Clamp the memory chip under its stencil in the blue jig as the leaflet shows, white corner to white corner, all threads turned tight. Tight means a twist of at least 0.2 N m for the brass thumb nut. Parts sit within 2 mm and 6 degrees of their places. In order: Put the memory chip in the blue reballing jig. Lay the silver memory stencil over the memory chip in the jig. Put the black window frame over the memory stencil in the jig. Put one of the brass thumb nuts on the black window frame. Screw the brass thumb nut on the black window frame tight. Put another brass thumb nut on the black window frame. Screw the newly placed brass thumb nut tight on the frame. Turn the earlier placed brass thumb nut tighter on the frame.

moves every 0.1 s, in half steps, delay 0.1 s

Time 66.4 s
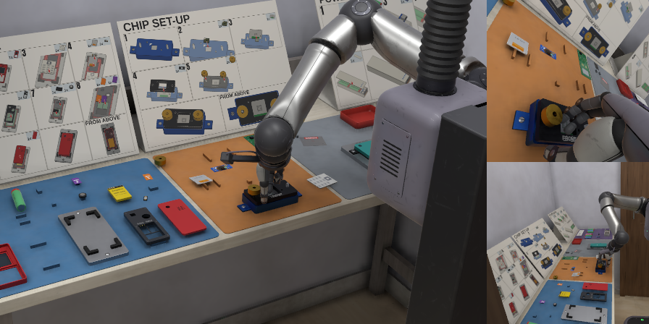C529 R519710603500600501511499599026t513520605i520559605m505557604r492534555e561625623

R473500541i500499500
R455498521i500501500
R447498507
R443498505
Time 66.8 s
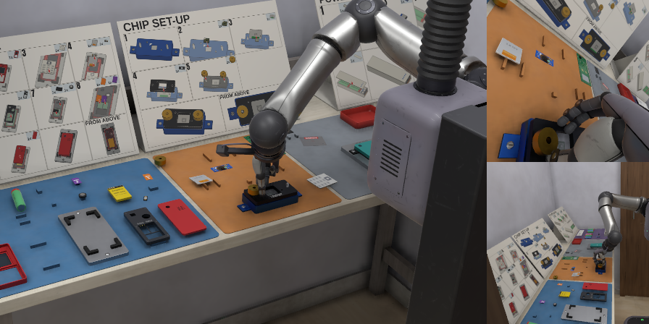C529 R514710608501600500511500599030t502516604i520559605m505559605r492534555e561626623

R439498502t510502500
R446498479t516507500
R466500451t514513499
R501500442t503505499
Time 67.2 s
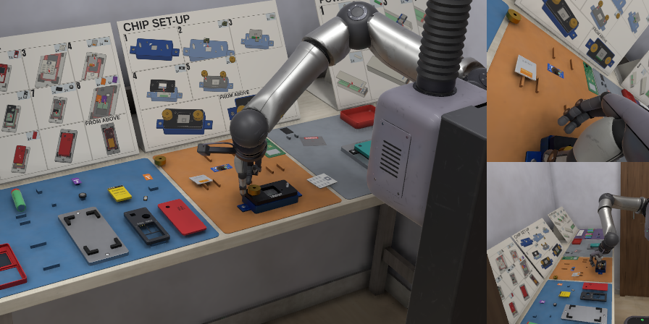C529 R506710606500600500511500599027t515519604i520559605m505559605r492534555e556628619

R530498455t498501500
R547498478
R558500489m499498500
R566500490t499499500m498493499
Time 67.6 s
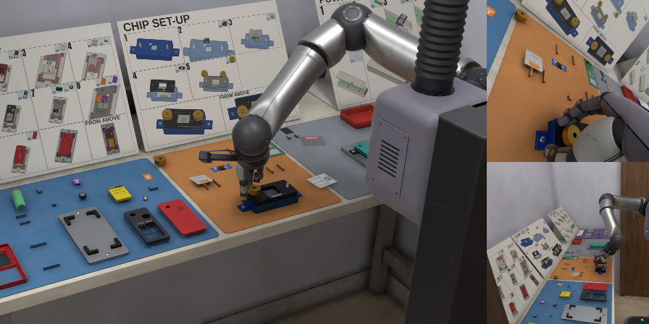C529 R510710601499600501511499599032t514520604i520560605m507569606r492534555e557627619

R564500488t499499500m497488498
R549500514i498492499m499489498
R528500548i498489499m500497499
R497500558m500501500
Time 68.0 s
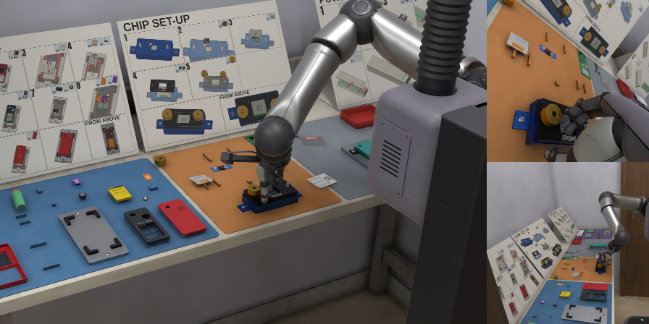C529 R519710604500600501511499599026t513519604i519558605m505556605r492534555e561625622

R474500543i500499500
R455498521i501501500
R449498506i501502500m500501500
R443498503
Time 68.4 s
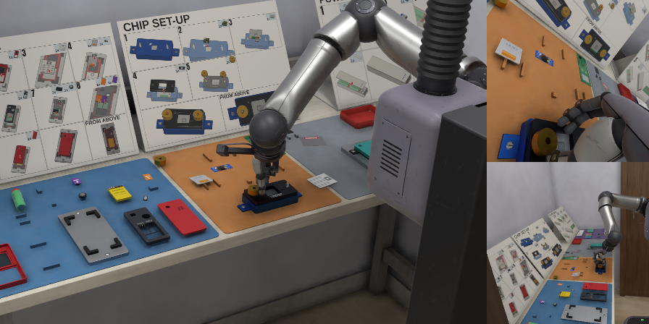C529 R514710608501600500511500599029t504517604i520558605m505558605r492534555e561626623

R439498502t510503501
R446500479t515508501
R466500449t513513500
R501500442t503505500
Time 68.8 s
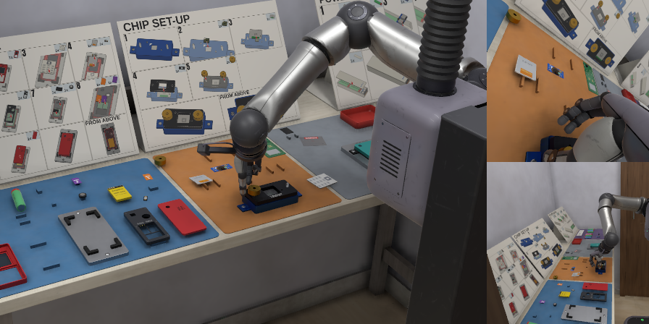C529 R506710606500600500511500599027t515519605i520559605m505559605r492534555e556628619

R530498455t498501500
R547498478t497499500
R558500489m499498500
R566500490t499499500m498492499
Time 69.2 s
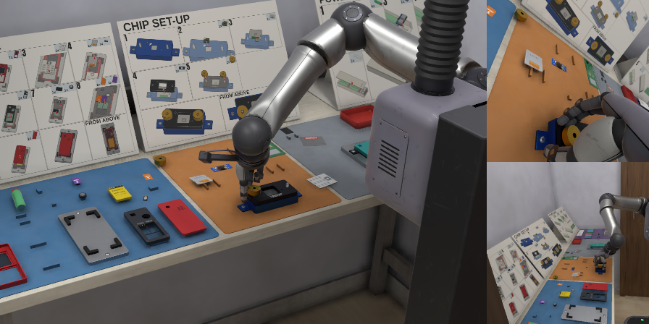C529 R510710601500600501511499599032t514520604i520560605m507569606r492534555e557627618

R564500490m498488498
R549500514i497492500m499489498
R528500548i497489499m500498499
R497500558m500501500
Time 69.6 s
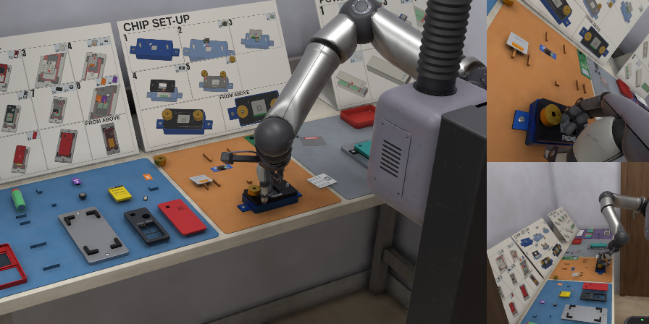C529 R519710604500600501511499599025t513520605i519558605m505557604r492534555e561625622

R474500543i500499500m500503501
R455498519i501501500
R447498505
R443498503i500501500
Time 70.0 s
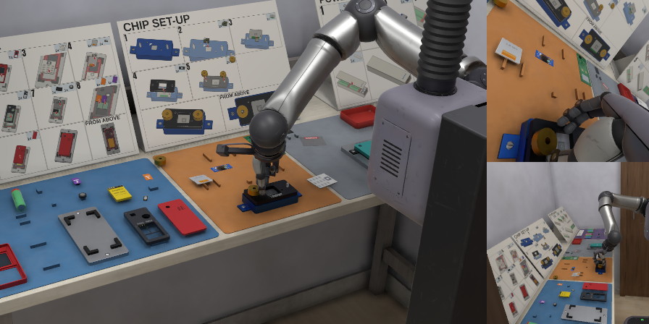C529 R514710608501600500511500599029t504518604i520558605m505559605r492534555e561626623

R439498502t510502501
R448498479t515507501
R468500452t514513499
R501500442t504505499
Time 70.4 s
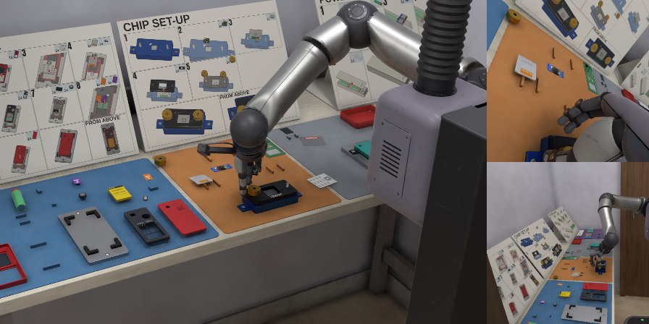C529 R506710606500600500511500599028t515519605i520559605m505559605r492534555e556628619

R528498455t498501500
R547498478
R556500489e518496520
R564500490t499499500m498492498e520494521
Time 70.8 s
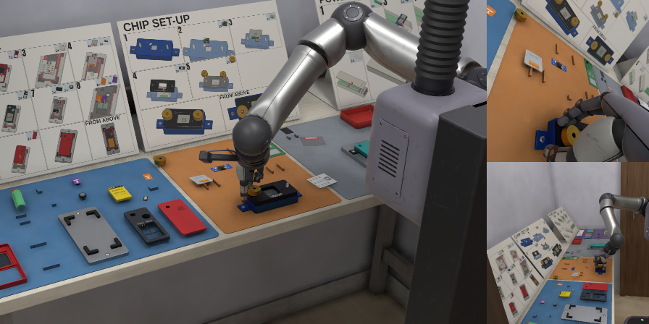C529 R511710601499600501511499599033t513520605i521563606m506568607r492534555e557627618

R562500486i500499500m498488497
R546500486i498492499m499489497
R526500489i498488499m500497499
Ri499492499m500501501
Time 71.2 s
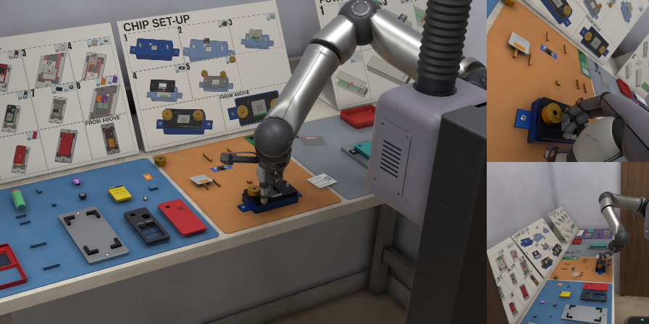C529 R519710599500600501511499599025t513519604i520558605m505556604r492534555e559626621

Ri500498500m500503501
Ri500502500
hold
hold
R502498531
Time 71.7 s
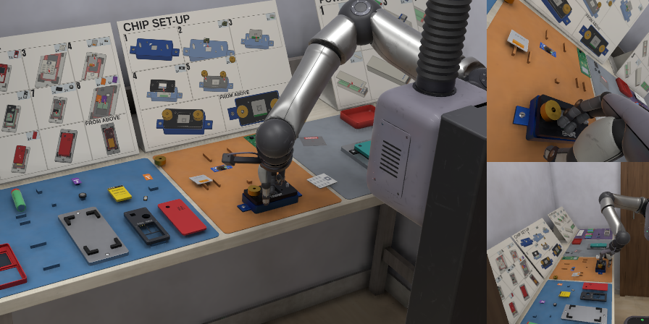C529 R519710599500600500511500599027t513519605i520559605m505559605r492534555e559626621

R503498559
R488498561
R471500539
R454500516
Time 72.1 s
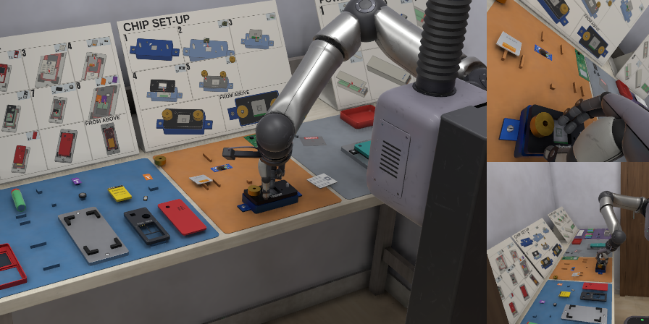C529 R517710608500600500511500599027t513519605i520559605m505559605r492534555e563625624

R447500505
R441498505500500500500
R441498507t511503501
R453498508t515509500
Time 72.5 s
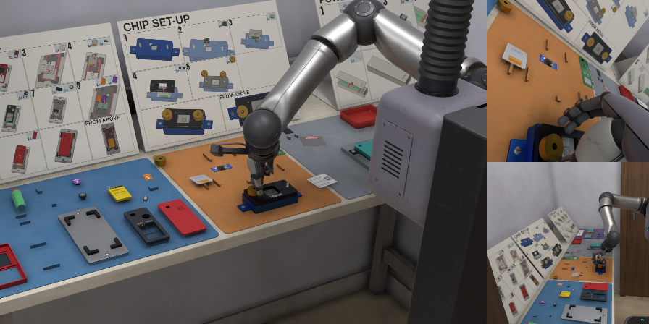C529 R511710608500600500511500599037t503510604i520559605m505559605r492534555e559627621

Rt511513499
Rt502504499
Rt498500500
Rt496498500
